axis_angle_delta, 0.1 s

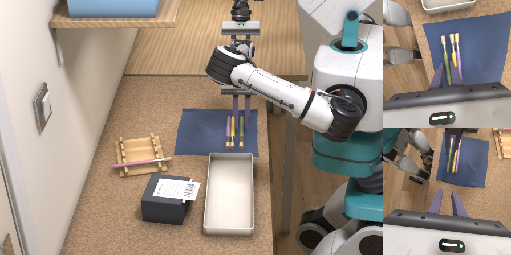R 445 -248 121, -12 41 -91, 96 27 0, 28. L 383 -52 37, 0 0 -100, 96 28 0, 20. Base. Camera -98 1606 1133, 31 -78 -54, -94 -34 -4

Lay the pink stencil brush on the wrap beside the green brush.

right position: 0.0 0.0 0.0
left position: 1.0 1.2 3.4; rotation: 0.00 0.00 1.00 4.5; gripper: 3.0
base: 0.0 0.0 0.0
